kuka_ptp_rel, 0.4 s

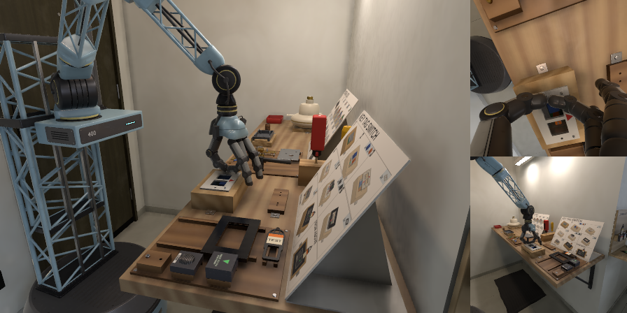R joints 28 39 33 107 -31 43 35, 699 -34 57, 0 0 -100, 98 -22 0, 1, tips 0 -15 158, 30 95 176, 0 9 160, -30 95 176. Torso joints 510. Base. Camera 1051 -843 384, -36 88 -30, 93 37 -1

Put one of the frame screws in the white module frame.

PTP_REL {A1 -0.05, A2 0.07, A3 -0.07, A4 0.02, A5 -0.05, A6 -0.09, A7 0.04}
GRIP(8.9)
SET_thumb({thumb_x 0.0, thumb_y -10.2, thumb_z 3.2})
SET_index({index_x 0.0, index_y 2.1, index_z -1.0})
SET_middle({middle_x 0.0, middle_y 10.6, middle_z 3.4})
SET_ring({ring_x 0.0, ring_y 2.4, ring_z -1.2})
